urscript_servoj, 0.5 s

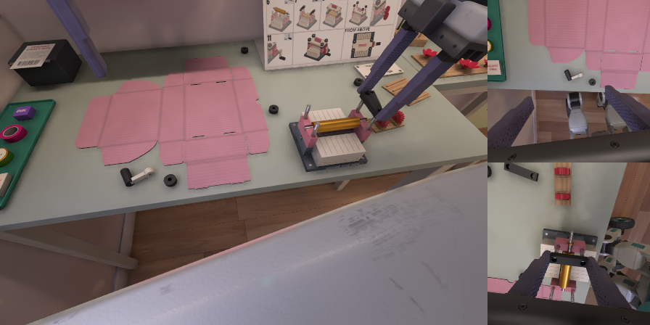R joints 120 86 -98 115 -69 100 133, 350 -368 122, 4 21 -98, -98 18 0, 65. L joints 135 30 -106 91 -52 98 -122, 419 135 245, 0 0 -100, 0 -100 0, 128. Torso joints 234. Base. Head -19 57. Camera 136 -23 390, 51 -18 -84, -33 -94 0
servoj([2.0885, 1.5062, -1.7156, 2.0074, -1.2116, 1.7476, 2.3227]) # right
rq_move(125) # right
servoj([2.3572, 0.5209, -1.8500, 1.5898, -0.8991, 1.7031, -2.1233]) # left
rq_move(0) # left
set_torso([0.234])
set_base([0.000, 0.000, 0.0000])
set_head([-0.3403, 0.9946])

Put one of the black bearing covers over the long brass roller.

servoj([2.0462, 1.5196, -1.7380, 1.9890, -1.2135, 1.7060, 2.2914]) # right
rq_move(145) # right
servoj([2.3563, 0.5195, -1.8504, 1.5880, -0.8993, 1.7032, -2.1241]) # left
set_base([0.000, 0.000, -0.0001])
